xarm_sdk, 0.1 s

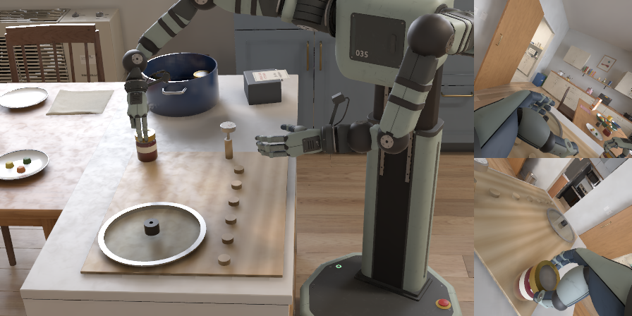R 396 -574 889, 0 1 -100, 80 60 0, 50, tips 12 10 104, 20 73 105, 5 72 105, -8 36 47. L 488 -86 1053, -17 -98 -14, -98 17 -1, 71, tips 13 2 104, 18 -81 105, 3 -81 105, -11 -82 102. Base. Camera 1677 671 1792, -71 -51 -49, -56 82 -5
right.set_servo_cartesian([396.3, -573.8, 889.2, 179.8, -0.6, 126.7])
right.set_gripper_position(523)
right.move_thumb(12.0, 10.3, 104.4)
right.move_index(19.7, 73.0, 105.4)
right.move_middle(5.0, 72.0, 104.9)
right.move_ring(-8.2, 35.6, 46.6)
left.set_servo_cartesian([488.1, -85.8, 1052.9, -177.4, -81.8, -102.5])
left.set_gripper_position(745)
left.move_thumb(12.7, 2.3, 104.4)
left.move_index(17.7, -81.0, 105.4)
left.move_middle(3.5, -80.9, 105.3)
left.move_ring(-10.7, -81.7, 101.9)
base.move(0.0, 0.0, 0.0)

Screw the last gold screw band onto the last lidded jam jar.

right.set_servo_cartesian([395.5, -573.5, 885.2, 179.8, -0.7, 111.2])
right.set_gripper_position(369)
right.move_thumb(16.3, 49.0, 91.4)
right.move_index(17.9, 51.3, 102.5)
right.move_middle(4.8, 50.3, 99.2)
right.move_ring(-8.2, 35.1, 46.9)
left.set_servo_cartesian([487.7, -86.1, 1053.0, -177.4, -81.8, -102.5])
left.move_thumb(12.7, 2.9, 104.4)
left.move_index(17.7, -81.2, 105.3)
left.move_middle(3.5, -81.2, 105.1)
left.move_ring(-10.7, -82.4, 101.9)
base.move(0.1, -0.1, 0.0)
